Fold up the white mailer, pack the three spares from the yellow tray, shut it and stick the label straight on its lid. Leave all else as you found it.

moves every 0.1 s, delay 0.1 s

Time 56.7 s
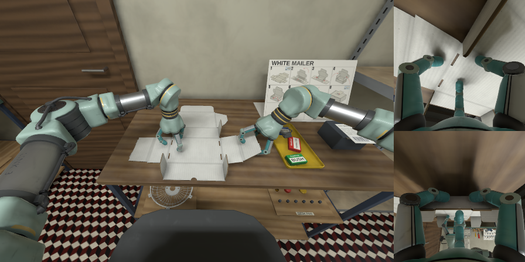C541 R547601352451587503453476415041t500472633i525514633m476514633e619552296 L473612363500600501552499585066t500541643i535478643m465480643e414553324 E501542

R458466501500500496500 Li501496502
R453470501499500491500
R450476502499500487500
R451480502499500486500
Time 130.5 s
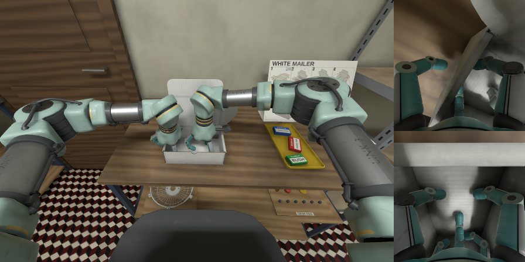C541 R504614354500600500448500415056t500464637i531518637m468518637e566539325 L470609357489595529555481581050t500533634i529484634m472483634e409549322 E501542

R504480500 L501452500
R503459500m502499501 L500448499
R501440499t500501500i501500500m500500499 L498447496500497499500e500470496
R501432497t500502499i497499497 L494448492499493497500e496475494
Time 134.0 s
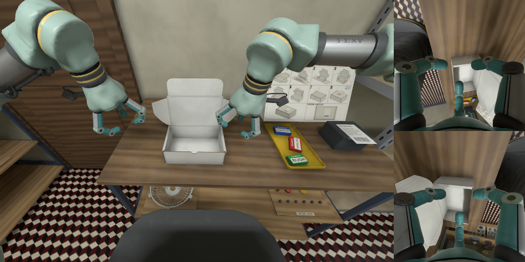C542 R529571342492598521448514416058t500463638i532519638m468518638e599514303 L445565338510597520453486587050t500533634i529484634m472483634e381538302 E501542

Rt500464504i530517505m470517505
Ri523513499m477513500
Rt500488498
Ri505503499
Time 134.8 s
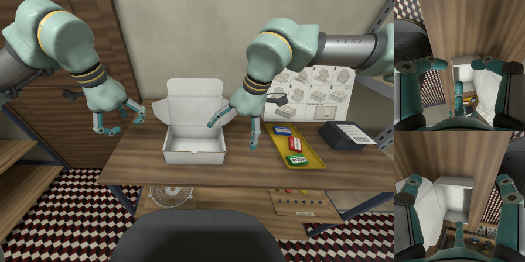C542 R529571342492598520448514416142t500418646i571541647m429541647e599514303 L445565338510597520453486587050t500533634i529484634m472483634e381538302 E501542

R542493522497482495500m510495500
R551502527497481495500t500509499i491495499m509495499
R558509530497482496500t500505500i491495500m509495500
R560512532497482496500t500504500i490494500m509495500
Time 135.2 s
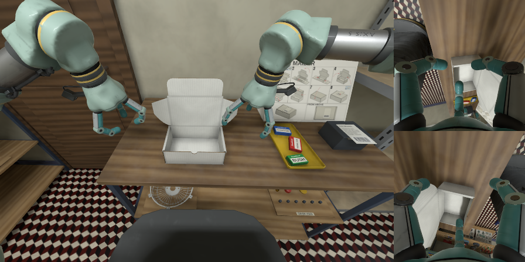C542 R543570349494599516467513407119t500433646i558534647m442534647e605515299 L445565338510597520453486587050t500533634i529484634m472483634e381538302 E501542

R560513532497482496500t500505500i490494500m510494500
R559513531497482496500t500506500i490494500m509494500
R559514531497481496500t500507500i490494500m509494500
R559515531497482496500t500508500i490494500m510494500
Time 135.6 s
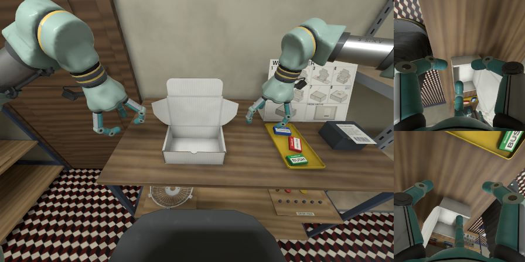C542 R560574358495599511484510402099t500438647i548527647m452528647e609518298 L445565338509597520453486587050t500533634i529484634m472483634e381538302 E501542

R559516531497482496500t500509500i491495500m510494500
R558517531497482496500t500509500i496498500m504498500
R558518531497481497500t500508500i496498500m504498500
R556521530497481497500t500510500
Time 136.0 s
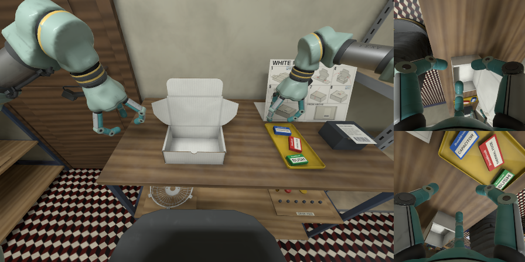C542 R582581370497600505508505400075t500450647i538522647m462522647e607523301 L445565338509597520453486587050t500533634i529484634m472483634e381538302 E501542

R548531526497480497500t500507499i488493497m512493497
R538539520497481497500t500502500i499499500m502499500
R523532511498486498500t500507499i493496498m507496498
R511518505t500501500i505503501m496503501
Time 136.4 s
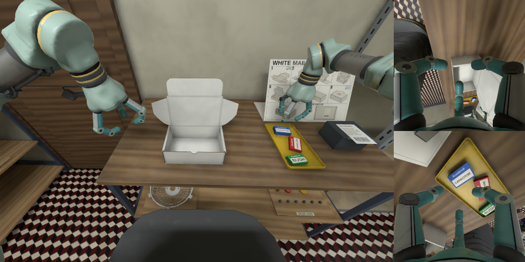C542 R596590378498600501527501404059t500458646i531518646m469518646e603529307 L445565338509597520453486587050t500533634i529484634m472483634e381538302 E501542

R503505500
hold
hold
hold
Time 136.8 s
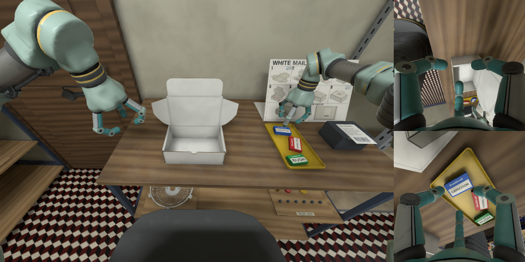C542 R599594380499600500533500406065t500459646i535520646m466520647e602532309 L445565337509597520453486587050t500533634i529484634m472483634e381538302 E501542

hold
hold
R499499499
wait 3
R503514498500499500500t500501500i497499499m503498499
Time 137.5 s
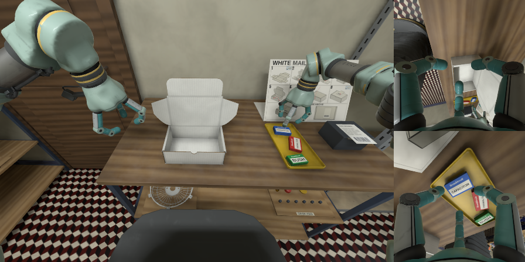C542 R599595380499600500533500406065t500459646i535520646m465520647e601532309 L445565337509597520453486587050t500533634i529484634m472483634e381538302 E501542

R507529498t500506499i492495498m508495498
R508536497t500502500i497498500m503498500
R505533498t500500501i502501501m498501501
R502525498
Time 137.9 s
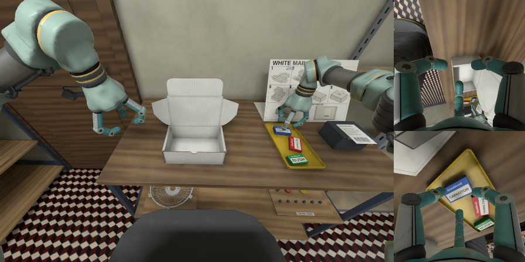C542 R601603380499600500534500406056t500462646i531518646m470518646e603538309 L445565338509597520453486587050t500533634i529484634m472483634e381538302 E501542

R500517498
R499509498
hold
hold
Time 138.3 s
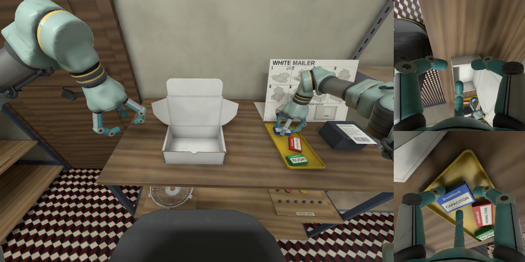C542 R601609379499600500534500406062t500461647i534520647m466519647e603540309 L445565337509597520453486587050t500533634i529484634m472483634e381538302 E501542

hold
R500499498
hold
Rt500509500i493496500m507496500
Rt500513500i490494500m510494500
Rt500508500i490494500m510494500
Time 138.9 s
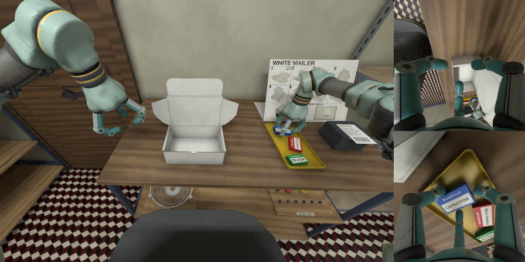C542 R601610379499600500534500406055t500466647i531518647m469518647e603540309 L445565337509597520453486587050t500533634i529484634m472483634e381538302 E501542

Rt500502498i496498498m504497498
Rt500506497i491495496m509494496
Rt500511495i487493494m513492494
Ri490494496
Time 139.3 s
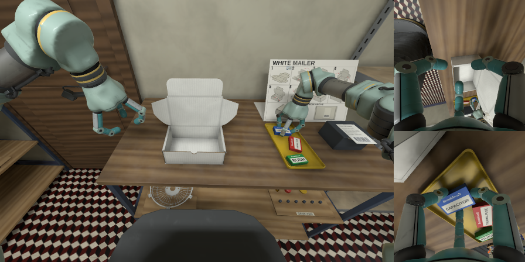C542 R601610379499600500534500406048t500467646i527515646m472517646e603540309 L445565338509597520453486587050t500533634i529484634m472483634e381538302 E501542

Ri491495497
Rt500510497m511491495
hold
hold
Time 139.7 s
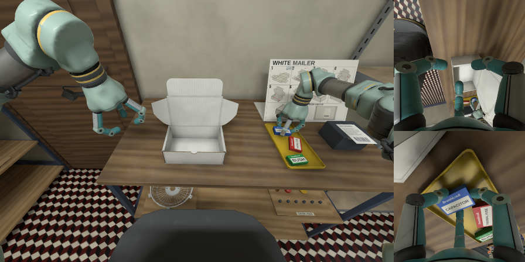C542 R601610379499600500534500406047t500468646i526515645m473517646e603540309 L445565337509597520453486587050t500533634i529484634m472483634e381538302 E501542

R500493499
R500485499
R499474499m510490496
R498465497500498499500
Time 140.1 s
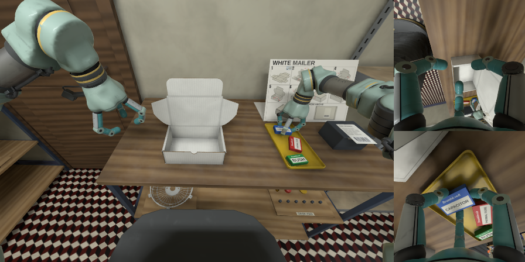C542 R601606380499600500534500406047t500468646i526515645m473517646e603538309 L445565337509597520453486587050t500533634i529484634m472483634e381538302 E501542

R492457494500492499500
R483453489501485500500
R469458481501480500500
R458466473502477500500
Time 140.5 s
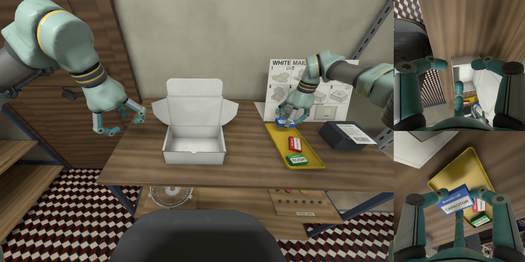C542 R597592377500600501546501411047t500468646i526515645m472516646e604529306 L445565337509597520453486587050t500533634i529484634m472483634e381538302 E501542

R449476467502477499500
R444482465502478499500i493494497m510489495
R441486464502479499500
R440488463502479499500
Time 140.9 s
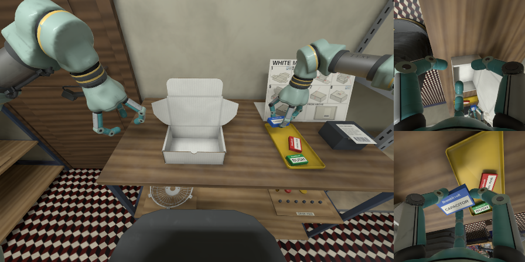C542 R579586367501600504567502426047t500468646i526515645m472516646e608523300 L445565338509597520453486587050t500533634i529484634m472483634e381538302 E501542

R441489462502479499500e495485497
R441488462502479499500
R441488463501479499500
R440488464501479499500
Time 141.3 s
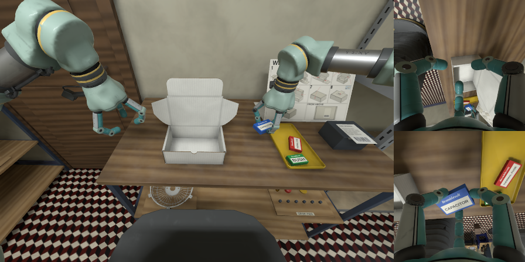C542 R559582355502600506583502445047t500468646i526515645m472516646e606517299 L445565338509597520453486587050t500533634i529484634m472483634e381538302 E501542

R439489466501478499500
R438491468501477499500
R438493471500477498500
R438495474500476498500i494495498
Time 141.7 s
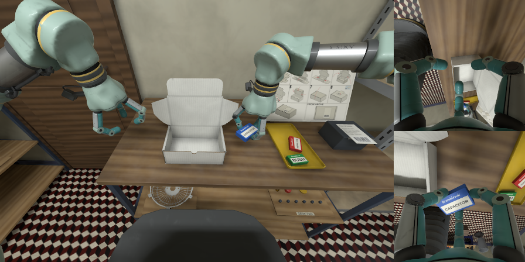C542 R539579345502600508595501468047t500468646i526515645m472516646e598513303 L445565338509597520453486587050t500533634i529484634m472483634e381538302 E501542

R438498480499476499500
R437500486499476499500
R438502494498476500500
R438503501497476500500
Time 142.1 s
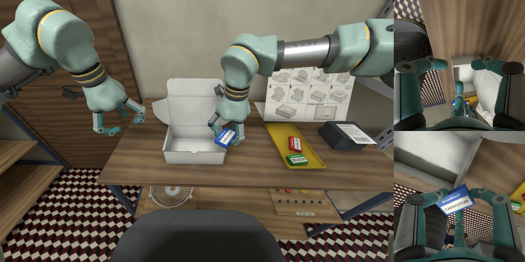C542 R518579340502600507600499495047t500468646i526515645m472516646e582511311 L445565338509597520453486587050t500533634i529484634m472483634e381537302 E501542

R439505508497476500500
R440507515496476500500m510489496
R444509519496476500500
R450511522496476500500
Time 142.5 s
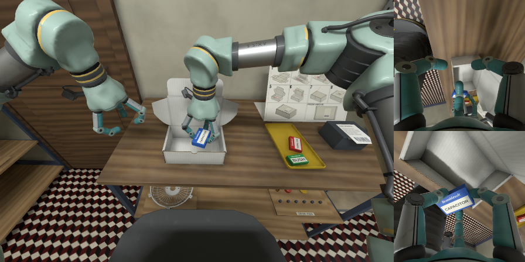C542 R498582344501600503597499522047t500468646i526515645m472515646e563513317 L446565338509597520453486587050t500533634i529484634m472483634e382537302 E501542

R461513519497477500500i495496498m510488495
R472514515498478501500
R485510508499484501500
hold
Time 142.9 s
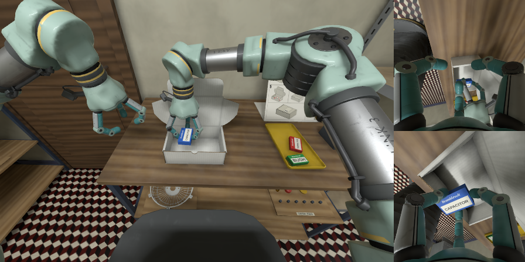C542 R487586350501600499589500546047t500467646i526515645m472515646e550518320 L446565338510597520453486587050t500533634i529484634m472483634e382537302 E501542

R499501501
hold
hold
Ri496496499
hold
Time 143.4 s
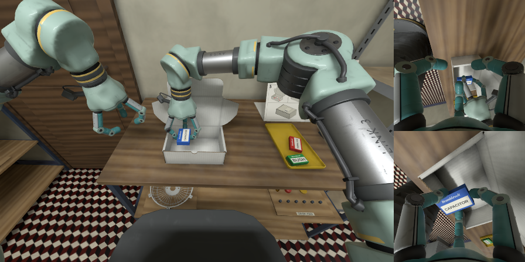C542 R486587350500600499588500548047t500467646i526515645m472515646e549519320 L446565338510597520453486587050t500533634i529484634m472483634e382537302 E501542

hold
R503498498
hold
hold
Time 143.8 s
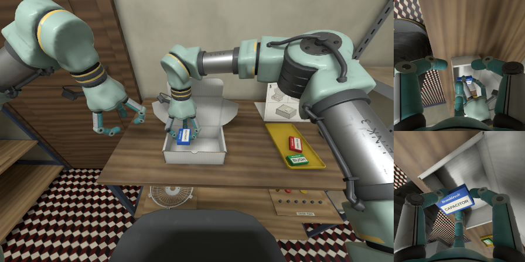C542 R487587350500600499588500548047t500467646i526515645m472515646e550518320 L446565338510597520453486587050t500533634i529484634m472483634e382537302 E501542

hold
hold
R502519499500499500500
R502538500
R502551499500499500500
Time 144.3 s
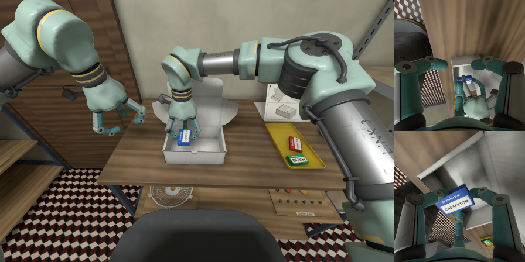C542 R487590350500600500587500548047t500467646i526515645m472515646e550519320 L446565338510597520453486587050t500533634i529484634m472483634e382537302 E501542

R502549500i497495499 L501499499
R501539499
R501529498
R501518498
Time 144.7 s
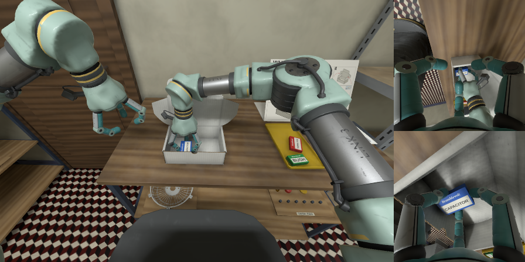C542 R487605351500600499587500549047t500467646i527514646m472515646e550529323 L446565337510597520453486587050t500533634i529484634m472483634e382537302 E501542

R501511498
R501505499
R501502499
hold
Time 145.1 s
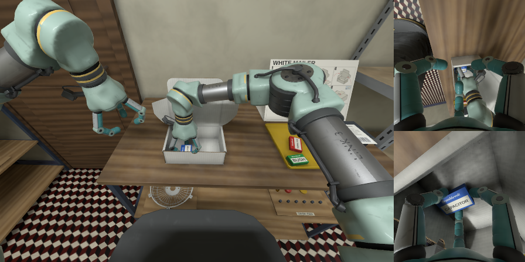C542 R487610351500600500587500549047t500467646i527514646m472515646e550532324 L446565337510597520453486587050t500533634i529484634m472483634e382537302 E501542

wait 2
R501497499t500508498i497497499m508492497
R501495499t500503499i499499500m503497499
R501487499t500499500i501500500m499500500
R501478499t500498500i502501500m498501500
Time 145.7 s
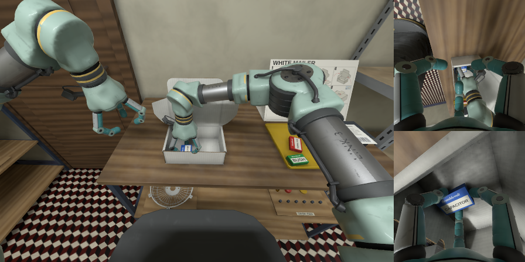C542 R487609351500600499587500549049t500466646i527514646m472516646e550532324 L446565337510597520453486587050t500533634i529484634m472483634e382538302 E501542

R501463499t500497500i503502500m497501500
R501452499t500496500i504502500m496502500
R501445498t500496500i505504500m496502500
R504446497t500498500m497502500
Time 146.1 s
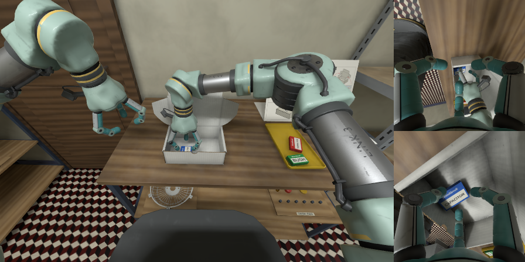C542 R487600351500600500587500549055t500463647i530516646m469517646e550526322 L446565337510597520453486587050t500533634i529484634m472483634e382537302 E501542

R519453493501503500500
R537463488502506499500i501502501m499501501
R555476485503508499500
R564487484503507500500
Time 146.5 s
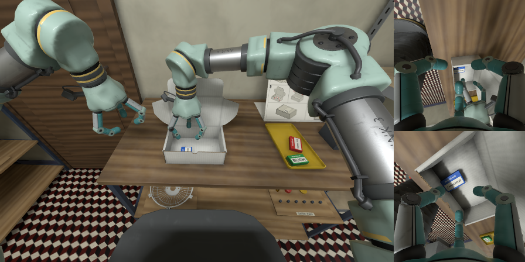C542 R494583349501600501589499546062t500461647i534519646m466519646e560514318 L446565337510597520453487587050t500533634i529484634m472483634e382537302 E501542

R569494487503506500500
R570497491502506500500
R570497496502506499500
R570497501501506499500
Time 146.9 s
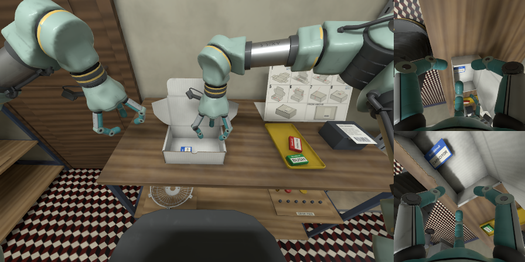C542 R513581345501600504592498540063t500461647i534520647m466519647e576512313 L446565337510597520453486587050t500533634i529484634m472483634e381538302 E501542

R571497505501506499500
R571498507501506500500
R571499509501506500500
R570500510501505499500
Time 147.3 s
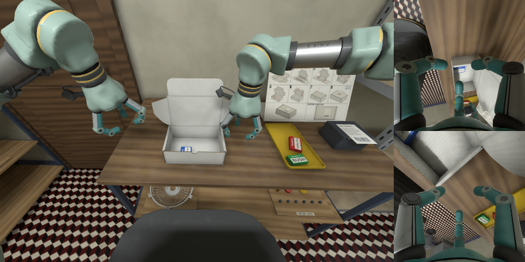C542 R537580347501600506594497533063t500461647i534520647m466519647e595512305 L445565338510597520453486587050t500533634i529484634m472483634e381538302 E501542

R569502512501505499500
R569503513501506499500
R569504514501506499500
R569505514501506499500
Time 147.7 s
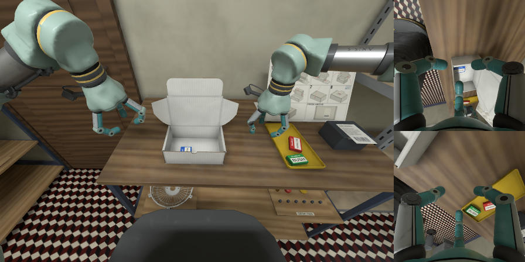C542 R559581351502600507596496527063t500461647i534520647m466519647e608515297 L445565338510597520453486587050t500533634i529484634m472483634e381538302 E501542

R568506515501506499500
R568507516501506499500
R567509516501506499500
R565513516501506499500
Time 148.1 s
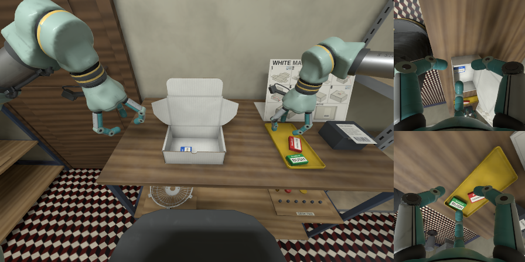C542 R585584357503600508598496519063t500461647i534520647m466519647e618520290 L445565338509597520453486587050t500533634i529484634m472483634e381538302 E501542

R558524515502507499500
R548533512502507499500
R531528507
R515516503501503500500
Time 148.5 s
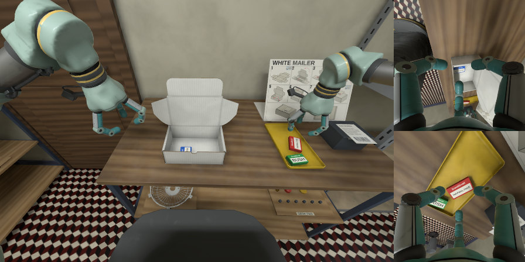C542 R604592362504600509599495512063t500461647i534520647m466519647e621527289 L445565338509597520453486587050t500533634i529484634m472483634e381538302 E501542

hold
hold
hold
hold
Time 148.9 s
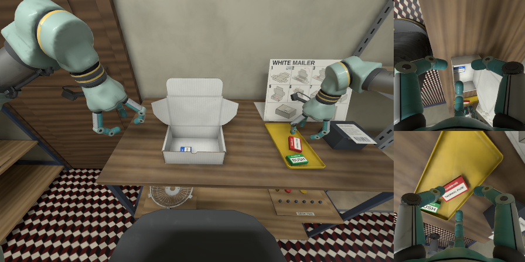C542 R606595362504600509599495510063t500461647i534520647m466519647e621528289 L445565338509597520453486587050t500533634i529484634m472483634e381538302 E501542

hold
hold
R498498500
hold
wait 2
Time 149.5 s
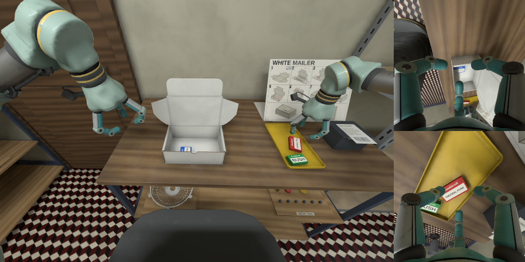C542 R606595363504600509599495510063t500461647i534520647m466519647e621528289 L445565338509597520453486587050t500533634i529484634m472483634e381538302 E501542

hold
R499514499500499500500
R499528499
R499536499
R499533499500499500500
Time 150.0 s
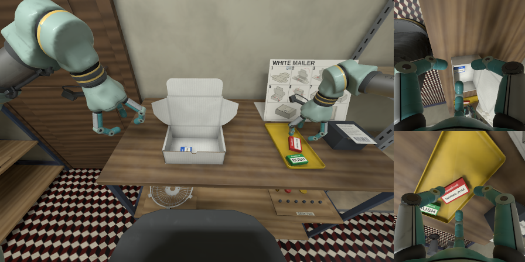C542 R606600363504600509599495511063t500461647i534520647m466519647e622531290 L445565338509597520453486587050t500533634i529484634m472483634e381538302 E501542

R499525498
R499517498e498507505
R500509498
hold
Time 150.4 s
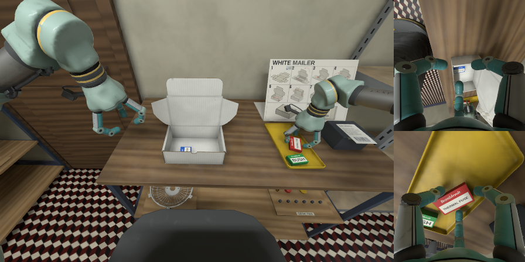C542 R605609362504600509599495512063t500461647i534520647m466519647e622534291 L445565337509597520453486587050t500533634i529484634m472483634e381538302 E501542

hold
R499499499
hold
Rm500501500
Rt500508500i492495500m508496500
Rt500512500i489493500m511494500
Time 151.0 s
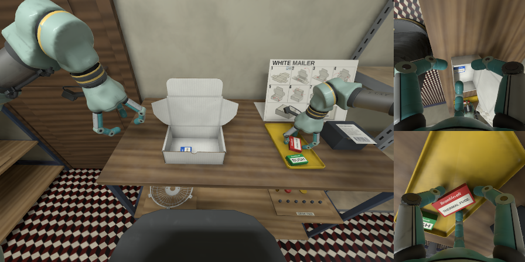C542 R605610363504600509599495512060t500463647i533519647m467519647e622535291 L445565338509597520453486587050t500533634i529484634m472483634e381538302 E501542

Rt500508500i493496500m508496500
Rt500502499i496497498m504497498
Rt500506497i490494495m510494495
Rt500510496i486492494m514491494
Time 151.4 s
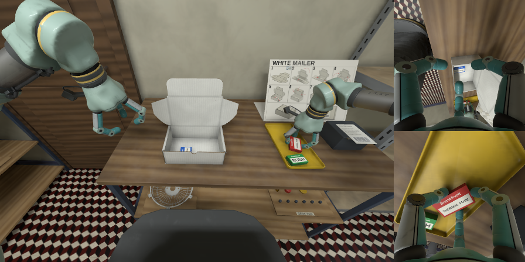C542 R605610363504600509599495512049t500467647i527515646m472517646e622535291 L445565338509597520453486587050t500533634i529484634m472483634e381538302 E501542

Ri488494495m512492495
Ri492496497m510491496
Rt500510497
Ri494496498m510490496
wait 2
R500493499m509489496
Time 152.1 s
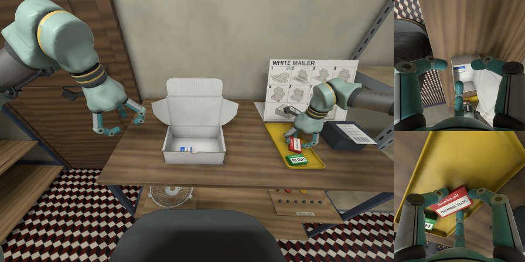C542 R605610363504600509599495512045t500468646i524514645m473517646e622535291 L445565338509597520453486587050t500533634i529484634m472483634e381538302 E501542

R500486499
R500474499
R498464499
R490453497500498500500m509488496
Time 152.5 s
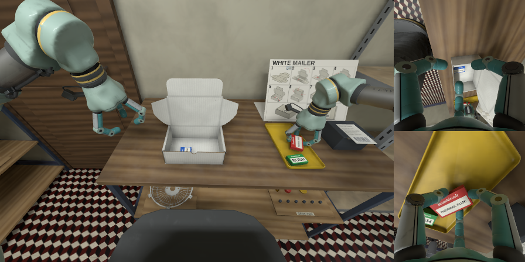C542 R605604362504600509599495512045t500468646i524514645m473516646e622532290 L445565338509597520453486587050t500533634i529484634m472483634e381538302 E501542

R479447495500496500500
R463452491500494499500
R450461488500493499500
R440473486500493500500i496497499
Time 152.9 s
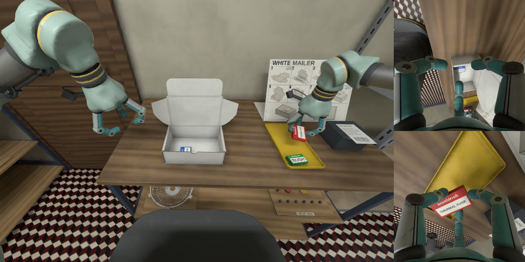C542 R596588361504599510598495517045t500467646i523514645m472516646e619523289 L445565338509597520453486587050t500533634i529484634m472483634e381538302 E501542

R435480486500494500500
R433485485500494500500
R433486485500494500500
R433488485500493500500
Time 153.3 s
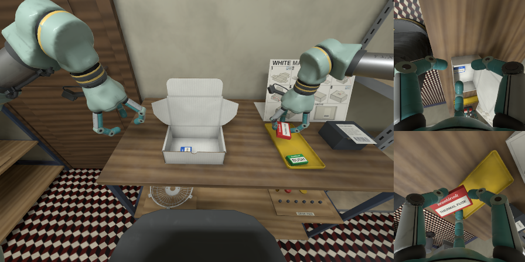C542 R574583356503599510597494524045t500467646i523514645m472516646e613518293 L445565338509597520453486587050t500533634i529484634m472483634e381538302 E501542

R432489484500493501500t500511496m509487495
R432491484500494501500e468487521
R432494483500494501500
R433496483501494500500i498497499
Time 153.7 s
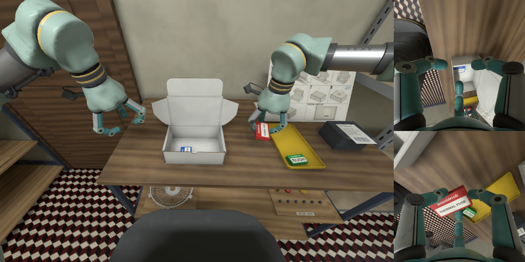C542 R552580352502599510595494531045t500467646i523513645m472515646e604514300 L445565338509597520453486587050t500533634i529484634m472483634e381538302 E501542

R433498484501493500500
R432500487500493500500
R432502491500493501500
R432505497499494501500
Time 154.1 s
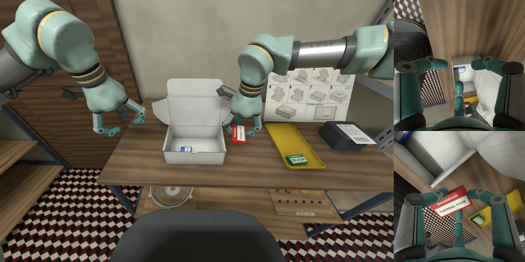C542 R529580348502599511592494538045t500467646i523513645m472515646e589511308 L445565338509597520453486587050t500533634i529484634m472483634e381538302 E501542

R433509504500494501500
R437515510499492500500
R444521513499491500500
R462517510i499497499m510489495
